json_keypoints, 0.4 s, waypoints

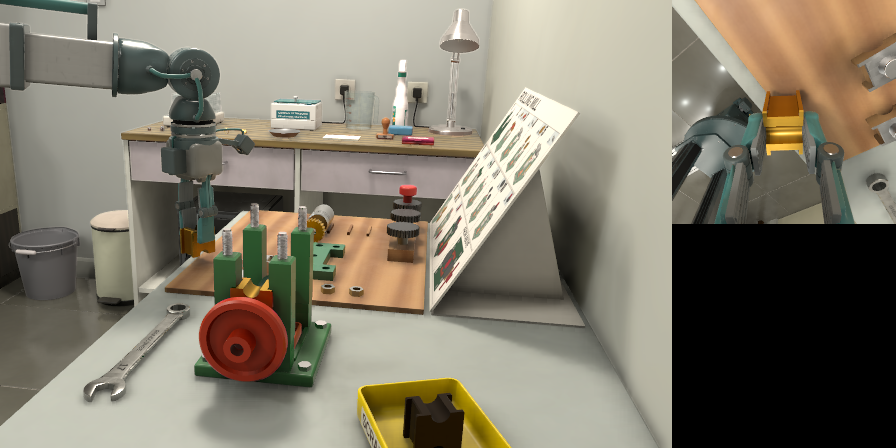R 607 297 59, 0 0 -100, 85 -53 0, 29. Base. Camera 931 -569 336, -13 95 -28, 99 14 3
{"arm": {"points": [606.9, 297.3, 178.7, 586.1, 309.9, 58.7, 627.5, 283.9, 58.8]}, "base": [0.0, 0.0, 0.000]}

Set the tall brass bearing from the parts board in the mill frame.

{"arm": {"points": [684.0, 206.6, 284.2, 678.1, 215.8, 164.2, 689.1, 197.8, 164.2]}}
